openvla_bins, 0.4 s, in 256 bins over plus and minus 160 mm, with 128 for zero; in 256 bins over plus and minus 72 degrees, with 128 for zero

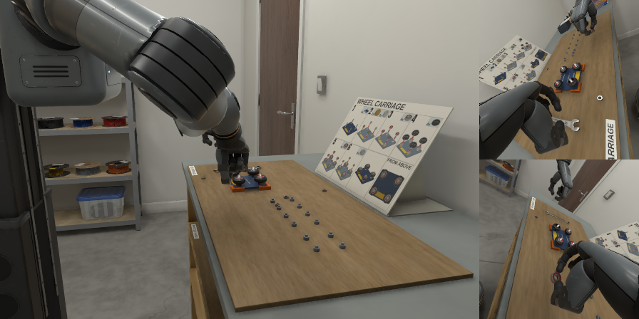R -25 55 892, 0 97 23, 30 -23 93, 6, tips 17 29 108, 25 60 109, 6 44 64, -13 41 58. L -88 -46 1240, 1 97 23, -82 -13 56, 8, tips 18 -29 108, 25 -64 109, 6 -44 75, -13 -40 67. Base. Camera 1243, 0 -97 -23

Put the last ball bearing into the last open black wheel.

133 106 191 128 127 128 0 128 128 128 128 128 128 128 129 128 128 129 127 128 128 128 128 128 128 20 128 128 128 128 128 128 128 128 128 128 128 128 128 128 128
